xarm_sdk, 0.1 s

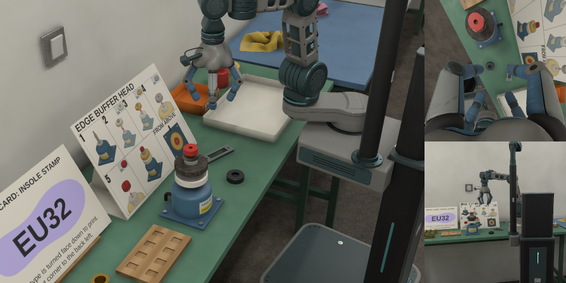R 314 403 298, -1 0 -100, 55 -84 0, 71, tips 0 -45 158, 45 0 157, 0 45 157, -45 0 157. Base. Camera -439 1491 1030, 47 -68 -55, -82 -57 0
arm.set_servo_cartesian([314.4, 402.8, 298.1, -179.8, 0.4, 33.4])
arm.set_gripper_position(374)
arm.move_thumb(0.0, -44.8, 157.7)
arm.move_index(44.9, 0.0, 157.3)
arm.move_middle(0.0, 44.8, 157.3)
arm.move_ring(-44.9, 0.0, 157.3)
base.move(0.0, 0.0, 0.0)

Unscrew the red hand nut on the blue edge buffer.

arm.set_servo_cartesian([308.1, 447.4, 293.0, -179.8, -0.1, 21.4])
arm.set_gripper_position(376)
arm.move_thumb(0.0, -45.0, 157.7)
arm.move_index(45.4, 0.0, 158.0)
arm.move_middle(0.0, 45.4, 158.0)
arm.move_ring(-45.4, 0.0, 158.0)
